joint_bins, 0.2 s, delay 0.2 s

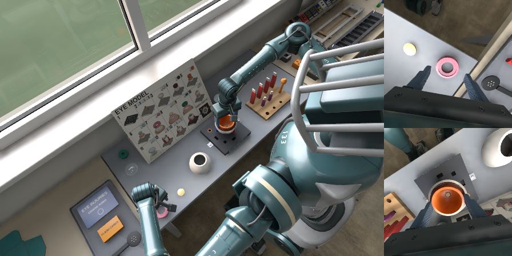R joints 102 13 -107 101 -80 73 -82, 395 7 112, -1 0 -100, 24 97 0, 73. L joints 104 98 -119 117 -99 78 -143, 305 454 49, 0 0 -100, -28 96 0, 79. Torso joints 346. Base. Camera 15 417 970, 45 -27 -85, -63 -77 -9

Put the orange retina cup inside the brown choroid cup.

128 128 128 128 128 128 128 194 128 128 128 128 128 128 128 184 128 128 128 128
